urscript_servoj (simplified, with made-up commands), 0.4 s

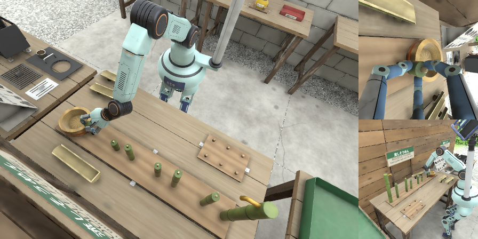R joints 10 43 97 98 -40 10, 552 -269 124, 22 -70 -68, -68 -61 41, 26, tips 0 -21 146, 18 10 145, -19 10 146. Torso joints 277. Base. Camera 828 215 891, -53 -9 -84, -34 94 11
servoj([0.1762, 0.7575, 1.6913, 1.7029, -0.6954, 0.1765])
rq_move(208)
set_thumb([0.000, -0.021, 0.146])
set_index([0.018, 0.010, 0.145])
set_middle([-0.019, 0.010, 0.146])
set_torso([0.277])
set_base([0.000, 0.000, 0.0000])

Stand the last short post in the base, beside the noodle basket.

servoj([0.1749, 0.8118, 1.6751, 1.6491, -0.6970, 0.2437])
rq_move(235)
set_thumb([0.000, -0.012, 0.142])
set_index([0.012, 0.006, 0.143])
set_middle([-0.008, 0.002, 0.141])
